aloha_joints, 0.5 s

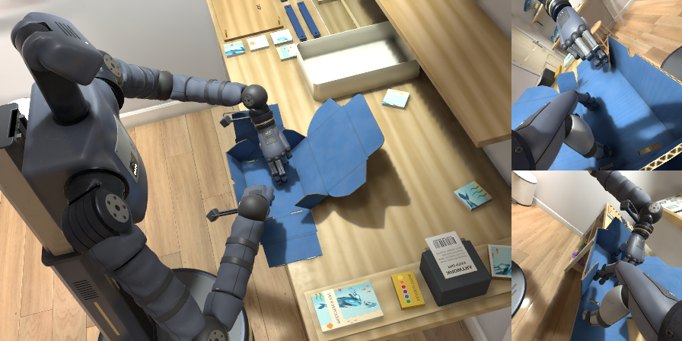R joints 27 34 -55 116 56 -60 -24, 377 -6 818, 7 10 -99, 13 99 11, 61, tips 15 9 125, 24 85 126, 6 85 125, -10 40 66, -21 39 60. L joints 23 41 -37 102 72 -67 -57, 464 154 797, 15 0 -99, -6 100 -1, 80, tips 13 0 124, 23 -96 125, 6 -93 125, -10 -40 59, -21 -40 54. Torso joints 702. Base. Camera 350 -924 2030, 3 66 -75, 97 -19 -13
[0.409, 0.710, -0.649, 1.783, 1.253, -1.164, -1.003, 0.83, 0.013, 0.000, 0.124, 0.023, -0.096, 0.125, 0.006, -0.093, 0.125, -0.010, -0.040, 0.059, -0.021, -0.040, 0.054, 0.468, 0.587, -0.966, 2.032, 0.972, -1.047, -0.427, 0.63, 0.015, 0.009, 0.125, 0.024, 0.085, 0.126, 0.006, 0.085, 0.125, -0.010, 0.040, 0.066, -0.021, 0.039, 0.060, 0.702, 0.000, 0.000, 0.000]

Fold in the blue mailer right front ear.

[0.400, 0.702, -0.657, 1.749, 1.254, -1.152, -1.032, 0.85, 0.015, 0.000, 0.125, 0.023, -0.096, 0.125, 0.006, -0.096, 0.125, -0.010, -0.041, 0.062, -0.022, -0.040, 0.057, 0.445, 0.776, -0.891, 2.094, 1.081, -0.961, -0.560, 0.64, 0.015, 0.009, 0.125, 0.024, 0.084, 0.126, 0.006, 0.085, 0.125, -0.010, 0.040, 0.066, -0.021, 0.039, 0.060, 0.701, 0.000, 0.000, 0.000]
